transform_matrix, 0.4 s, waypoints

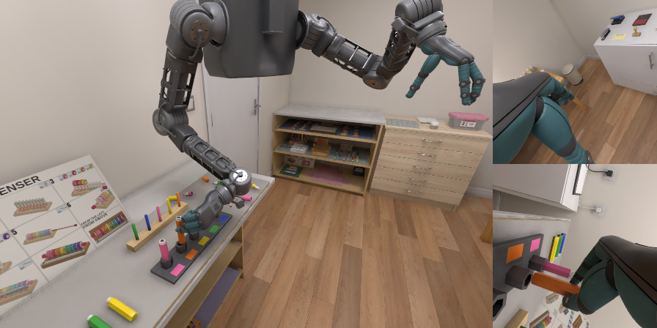R 215 -418 125, -51 -77 -39, 83 -56 1, 8, tips 16 29 125, 16 58 126, 7 45 64, -10 43 57. L 543 168 478, 0 0 -100, -100 0 0, 96, tips 15 12 123, 21 -106 124, 4 -106 125, -13 -107 122. Base. Camera 749 -541 570, -75 50 -43, 56 83 -1
right matrix: 0.229 0.827 -0.513 0.215 0.313 -0.562 -0.766 -0.418 -0.922 0.014 -0.388 0.125; gripper: 0.008; thumb: 0.016 0.029 0.125; index: 0.016 0.058 0.126; middle: 0.007 0.045 0.064; ring: -0.010 0.043 0.057
left matrix: 0.000 -1.000 0.000 0.543 -1.000 0.000 -0.001 0.168 0.001 0.000 -1.000 0.478; gripper: 0.096; thumb: 0.015 0.012 0.123; index: 0.021 -0.106 0.124; middle: 0.004 -0.106 0.125; ring: -0.013 -0.107 0.122
base: 0.000 0.000 0.000

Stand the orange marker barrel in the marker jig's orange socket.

right matrix: 0.224 0.822 -0.523 0.206 0.310 -0.569 -0.761 -0.424 -0.924 0.009 -0.383 0.125; gripper: 0.000; thumb: 0.017 0.038 0.123; index: 0.017 0.051 0.123; middle: 0.006 0.045 0.065; ring: -0.010 0.042 0.057
